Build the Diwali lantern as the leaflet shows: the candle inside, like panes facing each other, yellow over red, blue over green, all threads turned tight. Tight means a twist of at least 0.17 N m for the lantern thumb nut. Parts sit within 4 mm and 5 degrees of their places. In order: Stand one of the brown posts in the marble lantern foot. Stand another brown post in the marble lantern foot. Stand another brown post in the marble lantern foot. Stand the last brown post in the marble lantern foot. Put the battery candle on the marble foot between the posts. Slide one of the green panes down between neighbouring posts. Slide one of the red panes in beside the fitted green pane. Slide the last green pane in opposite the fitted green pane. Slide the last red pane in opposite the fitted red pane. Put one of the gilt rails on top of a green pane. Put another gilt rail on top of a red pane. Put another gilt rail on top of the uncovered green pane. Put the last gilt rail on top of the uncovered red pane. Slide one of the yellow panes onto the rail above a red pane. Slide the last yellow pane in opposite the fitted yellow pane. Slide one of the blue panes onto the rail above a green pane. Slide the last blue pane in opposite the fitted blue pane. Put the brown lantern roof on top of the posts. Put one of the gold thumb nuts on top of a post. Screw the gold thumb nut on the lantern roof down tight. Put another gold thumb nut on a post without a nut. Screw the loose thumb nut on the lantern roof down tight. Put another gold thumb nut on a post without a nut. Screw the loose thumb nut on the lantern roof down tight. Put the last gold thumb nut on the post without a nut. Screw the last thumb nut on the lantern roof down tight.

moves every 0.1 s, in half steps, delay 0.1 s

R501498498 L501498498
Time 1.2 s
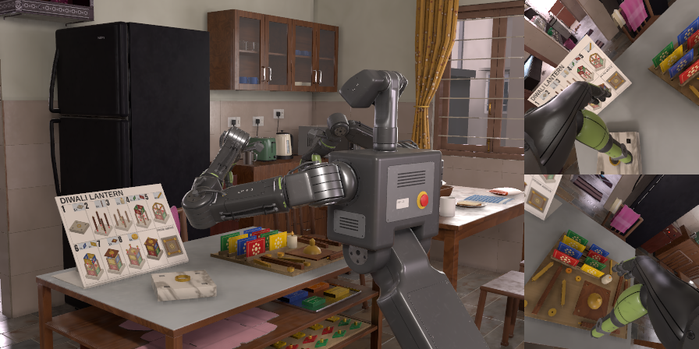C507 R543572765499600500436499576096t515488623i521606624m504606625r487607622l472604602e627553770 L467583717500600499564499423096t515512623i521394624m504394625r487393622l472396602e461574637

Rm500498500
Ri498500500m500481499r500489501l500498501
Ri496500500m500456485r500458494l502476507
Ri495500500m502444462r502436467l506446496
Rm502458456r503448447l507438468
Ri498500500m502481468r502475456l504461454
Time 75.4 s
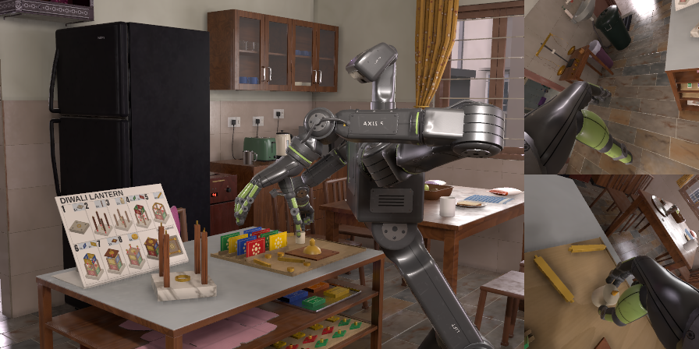C507 R537634834502600500519500598039t515520625i524573625m506573625r490540566l479539559e590540789 L504566559500600500600500496096t515512623i521394624m504394625r487393622l472396602e598518529

Rt500505500i500495500m500498500
Rt500499500i500495500m500500499
Rt500503499i500499499m500498499
Rt500508498i500498499m500496499r500500499l500500499
Rt501514497i499497499m500494499r500500497l500500497
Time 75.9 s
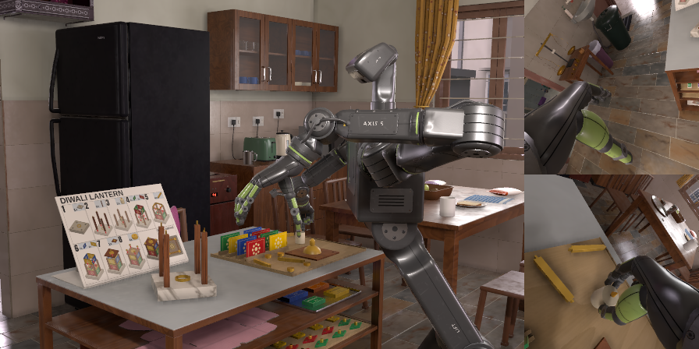C507 R537634834502600500519500598034t515520625i524568626m506570625r490540566l479539559e590540789 L504566559500600500600500496096t515512623i521394624m504394625r487393622l472396602e598518529

Ri499495499
R498486499i499494499m499493498r500500497
R498466499r500500497l501501498e521500498
R494440491500498500500l501501498e537500493
R485414479500494500500r500500497l501501498e544498490
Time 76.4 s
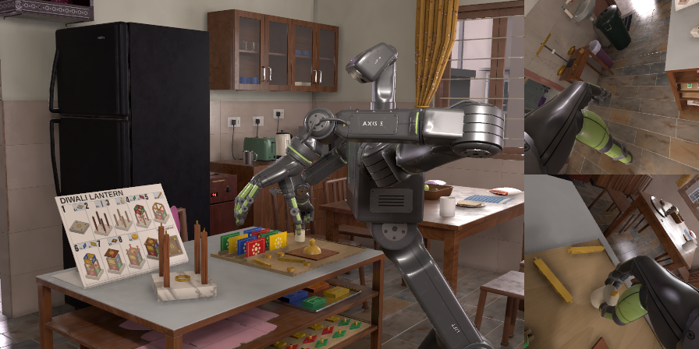C507 R537630834502600500519500598031t515523624i524569625m506570625r490540562l479540556e592540788 L504566559500600500600500496096t515512623i521394624m504394625r487393622l472396602e598518529

R470408456500484500500r500500497l500500498
R449424424500472500500
R433440402500466500500r500501497l500500498
R427446396500464500500
R427448396498462499500
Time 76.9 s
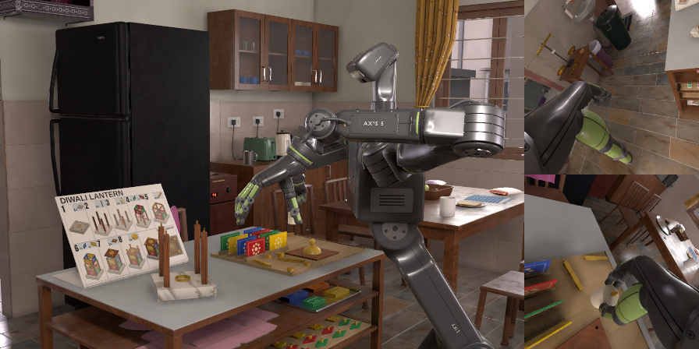C507 R527610819502600501501499600031t515523624i524569625m506570625r490540558l479540553e599539787 L504566559500600500600500496096t515512623i521394624m504394625r487393622l472396602e598517529

R429450397498462499500r500501499l500501499
R429452394500464500500
R429454394500464500500
R427456393498462499500t500511498r499501499
R427458393498462499500
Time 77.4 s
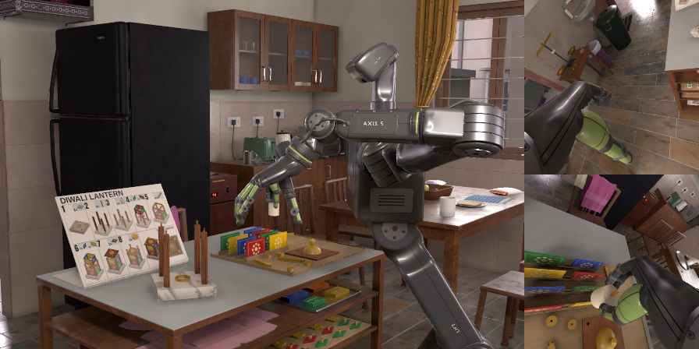C507 R508596790502600502466499594031t515523624i524569625m506570625r490542557l478541551e589539789 L504566559500600500600500496096t515512623i521394624m504394625r487393622l472396602e598517529

R427462393500462500500
R427466393500462500500
R427468393498462499500
R428470391498460499500e400490482 Le500502500
R427472390499460502500e400484475
